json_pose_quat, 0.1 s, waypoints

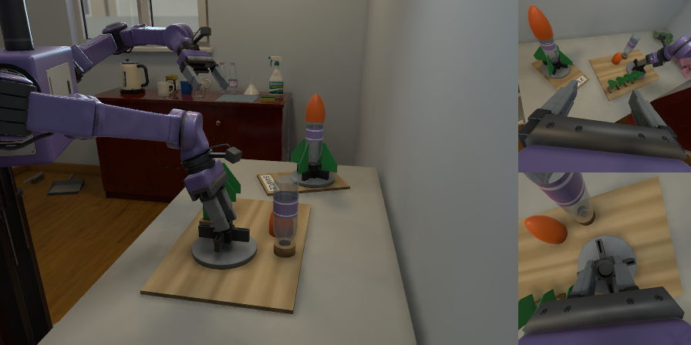R 505 -345 86, 35 -17 -92, -44 -90 0, 35. L 516 81 310, 41 -68 -61, -81 -58 10, 94. Base. Camera 437 -1103 486, 17 92 -36, 98 -18 0
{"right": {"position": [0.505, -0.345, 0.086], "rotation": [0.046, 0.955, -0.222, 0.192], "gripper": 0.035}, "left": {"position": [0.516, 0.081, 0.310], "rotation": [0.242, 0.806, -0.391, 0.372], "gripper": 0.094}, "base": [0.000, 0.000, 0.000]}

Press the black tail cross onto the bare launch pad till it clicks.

{"right": {"position": [0.504, -0.345, 0.062], "gripper": 0.025}}
